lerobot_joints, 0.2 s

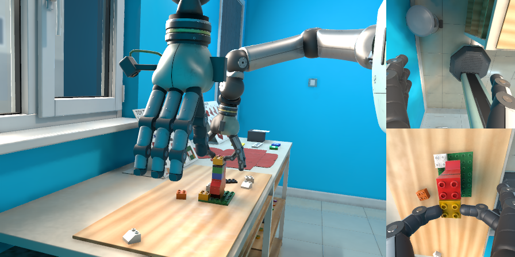R joints 108 57 -120 106 -68 0 -47, 530 -340 142, 12 0 -99, -99 -8 -12, 25, tips 0 -22 129, 23 79 145, 0 21 130, -23 77 145. L joints 138 58 -125 133 -80 22 -111, 395 290 279, 0 0 -100, 0 -100 0, 126, tips 0 76 145, 23 -74 147, 0 -74 147, -23 -74 147. Torso joints 746. Base. Camera 215 725 373, 36 -93 -12, -93 -36 5
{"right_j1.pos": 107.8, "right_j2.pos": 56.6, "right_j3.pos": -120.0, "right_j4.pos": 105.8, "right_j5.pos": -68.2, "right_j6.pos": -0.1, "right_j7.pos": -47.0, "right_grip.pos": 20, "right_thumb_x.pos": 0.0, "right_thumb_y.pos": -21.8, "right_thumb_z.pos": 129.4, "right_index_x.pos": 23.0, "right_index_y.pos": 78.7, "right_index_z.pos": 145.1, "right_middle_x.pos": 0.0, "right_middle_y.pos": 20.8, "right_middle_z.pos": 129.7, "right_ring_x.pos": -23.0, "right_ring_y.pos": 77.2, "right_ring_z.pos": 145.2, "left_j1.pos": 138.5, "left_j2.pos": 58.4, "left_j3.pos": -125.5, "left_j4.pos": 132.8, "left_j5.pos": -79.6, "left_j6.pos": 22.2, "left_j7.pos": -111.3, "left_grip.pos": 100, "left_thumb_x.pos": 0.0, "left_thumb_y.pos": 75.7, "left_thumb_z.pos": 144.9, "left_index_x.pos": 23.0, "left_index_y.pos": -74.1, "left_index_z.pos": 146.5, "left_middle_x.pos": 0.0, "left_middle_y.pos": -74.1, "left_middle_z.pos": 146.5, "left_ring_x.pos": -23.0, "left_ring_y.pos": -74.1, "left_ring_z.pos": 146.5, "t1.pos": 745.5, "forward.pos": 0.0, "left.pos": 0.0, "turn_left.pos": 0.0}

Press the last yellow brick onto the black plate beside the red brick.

{"right_j1.pos": 107.7, "right_j2.pos": 57.0, "right_j3.pos": -120.1, "right_j4.pos": 106.4, "right_j5.pos": -68.3, "right_j6.pos": -0.3, "right_j7.pos": -46.8, "right_grip.pos": 8, "right_thumb_x.pos": 0.0, "right_thumb_y.pos": -2.2, "right_thumb_z.pos": 116.3, "right_index_x.pos": 23.0, "right_index_y.pos": 78.4, "right_index_z.pos": 145.2, "right_middle_x.pos": 0.0, "right_middle_y.pos": -8.0, "right_middle_z.pos": 110.5, "right_ring_x.pos": -23.0, "right_ring_y.pos": 77.3, "right_ring_z.pos": 145.1, "left_j1.pos": 138.4, "left_j2.pos": 58.4, "left_j3.pos": -125.5, "left_j4.pos": 132.8, "left_j5.pos": -79.6, "left_j6.pos": 22.2, "left_j7.pos": -111.2, "left_grip.pos": 100, "left_thumb_x.pos": 0.0, "left_thumb_y.pos": 75.8, "left_thumb_z.pos": 144.9, "left_index_x.pos": 23.0, "left_index_y.pos": -74.1, "left_index_z.pos": 146.5, "left_middle_x.pos": 0.0, "left_middle_y.pos": -74.1, "left_middle_z.pos": 146.5, "left_ring_x.pos": -23.0, "left_ring_y.pos": -74.1, "left_ring_z.pos": 146.5, "t1.pos": 745.6, "forward.pos": 0.0, "left.pos": -0.1, "turn_left.pos": 0.0}
